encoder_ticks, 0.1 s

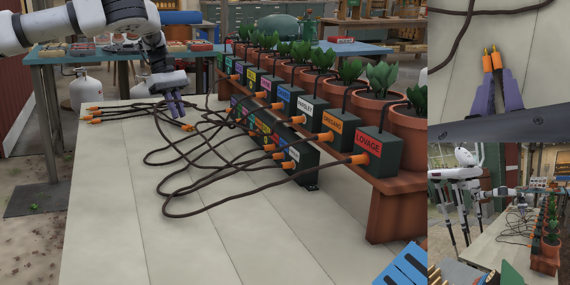R joints 13 104 -109 96 -94 98 148, 736 175 44, 21 -49 -85, -92 -39 0, 13. Torso joints 586. Base. Camera 545 -944 388, 24 90 -36, 97 -26 0
2192,3237,812,3142,975,3159,3727,13,586,0,0,2048

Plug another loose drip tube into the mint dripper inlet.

2195,3220,800,3145,961,3142,3730,13,586,0,0,2048
